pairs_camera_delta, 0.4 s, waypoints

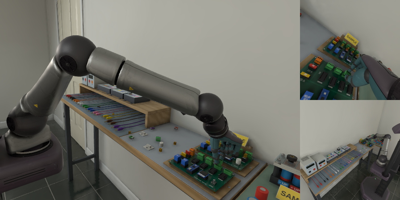R 229 197 602, 0 96 27, 80 -17 58, 0, tips 18 37 124, 16 59 125, 7 45 63, -10 43 56, -22 42 51. Base. Camera 375, 6 -97 -24

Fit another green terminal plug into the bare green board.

position x=+0 y=+4 z=+0 rotation rx=+0.2 ry=+1.4 rz=-0.8 thumb thumb_x=+2 thumb_y=+27 thumb_z=-12 index index_x=+5 index_y=-26 index_z=-12 middle middle_x=+0 middle_y=+0 middle_z=+0 ring ring_x=+0 ring_y=+0 ring_z=+0 little little_x=+1 little_y=-1 little_z=+1 | base forward=+0 left=+0 turn_left=+0.0
